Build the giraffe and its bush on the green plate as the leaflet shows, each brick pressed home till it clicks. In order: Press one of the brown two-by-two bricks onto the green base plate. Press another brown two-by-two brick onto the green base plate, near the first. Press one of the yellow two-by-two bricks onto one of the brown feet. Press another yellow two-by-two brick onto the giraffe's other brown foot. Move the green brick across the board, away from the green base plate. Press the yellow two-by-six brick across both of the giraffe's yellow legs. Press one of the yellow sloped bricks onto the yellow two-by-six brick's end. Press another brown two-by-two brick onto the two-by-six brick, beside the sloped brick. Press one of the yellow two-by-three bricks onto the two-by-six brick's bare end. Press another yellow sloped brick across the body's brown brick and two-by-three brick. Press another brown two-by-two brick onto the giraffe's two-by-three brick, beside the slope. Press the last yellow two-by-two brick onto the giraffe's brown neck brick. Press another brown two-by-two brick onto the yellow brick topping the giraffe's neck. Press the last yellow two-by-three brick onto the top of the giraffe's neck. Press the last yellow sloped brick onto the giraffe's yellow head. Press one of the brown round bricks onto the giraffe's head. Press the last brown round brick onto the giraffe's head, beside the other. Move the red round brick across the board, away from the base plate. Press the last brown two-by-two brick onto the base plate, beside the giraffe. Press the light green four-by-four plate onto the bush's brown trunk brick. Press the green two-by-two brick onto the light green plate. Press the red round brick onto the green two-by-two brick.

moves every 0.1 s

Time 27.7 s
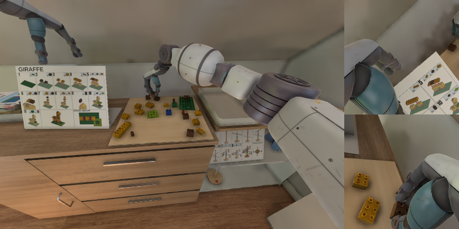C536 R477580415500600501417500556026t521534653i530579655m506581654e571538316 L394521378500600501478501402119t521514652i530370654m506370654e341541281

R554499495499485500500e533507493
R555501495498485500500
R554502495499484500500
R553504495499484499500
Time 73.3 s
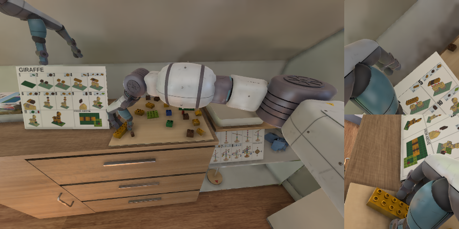C536 R444595355501600500405501530041t521527653i530589655m506588654e577538314 L394521378500600501478501402119t521514652i530370654m506370654e341542281

hold
hold
hold
Rt500504500i500495500m500496500
Rt500505500i500494500m500495500
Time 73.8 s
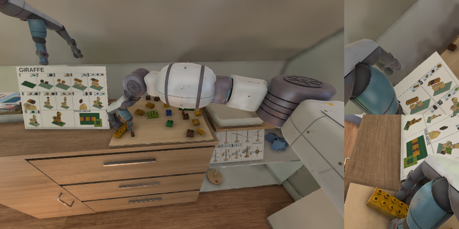C536 R444595355501600500405501530037t521529653i530586655m506586654e577538314 L394522378500600501478501402119t521514652i530370654m506370654e341542281

Rt500505500i500494500m500495500
Rt500504500i500493500m500495500
Rt500504500i500494500m500495500
Rt500499500i500498499m500495500
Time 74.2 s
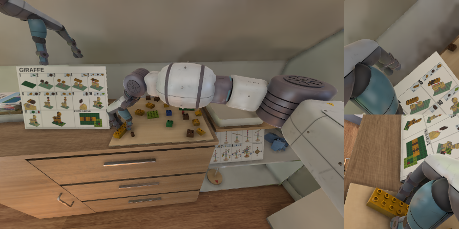C536 R444595355501600500405501530029t522532653i530580655m506581655e577538314 L394522378500600501478501402119t521514652i530370654m506370654e341542281

Rt501510498i499493498m500498499
Rt502522494i499486495m500495497
Rt503532489i499481493m501492496
Rt503530490
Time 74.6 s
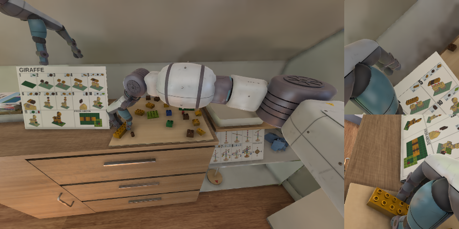C536 R444595355501600500405501530026t522534653i529580654m506581654e577538314 L394522378500600501478501402119t521514652i530370654m506370654e341542281

R500497500i500480493m501491496
R500492500m500490497
R500485500
R500480500
